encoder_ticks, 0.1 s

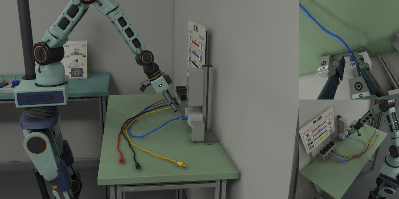R joints 37 38 17 112 -40 3 21, 586 -198 960, 50 -7 -86, 14 99 0, 28. Torso joints 440. Base. Camera 225 -1653 1469, 15 94 -29, 99 -16 -1
2468,2478,2242,3326,1596,2077,2292,28,440,0,0,2048

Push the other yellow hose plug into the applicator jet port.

2484,2430,2225,3353,1626,2091,2317,28,440,0,0,2048
